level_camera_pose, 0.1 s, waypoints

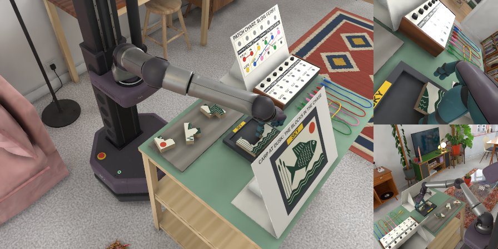R 308 920 775, 0 100 2, 69 -2 72, 88, tips 15 -5 124, 24 98 126, 6 99 126, -10 40 64, -21 39 58. Base. Camera 1725, 0 76 65, 100 -1 0
R577730444500600502569498572088t500500500i500500500m500500500r500500500l500500500 B500500500

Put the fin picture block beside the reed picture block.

R572726443501600501580499559096t500494499i500506499m500506500
